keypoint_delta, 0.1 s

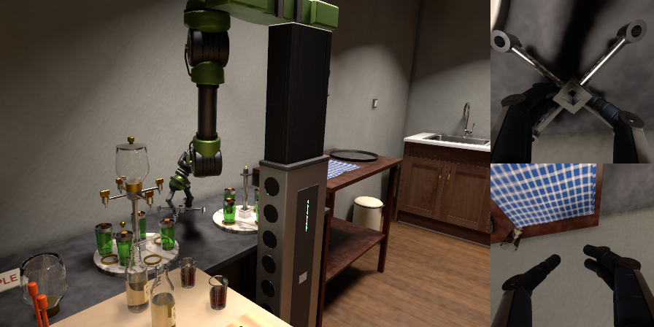R 364 114 1910, -32 87 38, -76 0 -65, 34, tips 0 -26 146, 12 25 147, -12 25 146. L -283 552 1417, 1 100 -1, -83 0 -56, 36, tips 0 28 145, 12 -27 147, -12 -24 147. Base. Camera 608, 0 23 97, 100 -2 0

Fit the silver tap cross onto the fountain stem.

R500500500504500502497500496t500499499i500500500m500501500 L480448475510501516491501487t500485496i500513497m500511497 B500500500
